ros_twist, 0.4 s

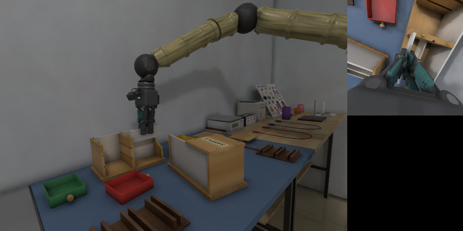R 882 -66 146, 6 6 -100, 85 -53 1, 4. Base. Camera 542 537 306, 35 -92 -16, -94 -34 -5

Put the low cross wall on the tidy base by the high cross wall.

twist: {linear: {x: 0.000, y: 0.001, z: -0.094}, angular: {x: 0.00, y: 0.00, z: 0.00}}
gripper: {position: 0.000}
cmd_vel: {linear: {x: 0.000, y: 0.000}, angular: {z: 0.000}}
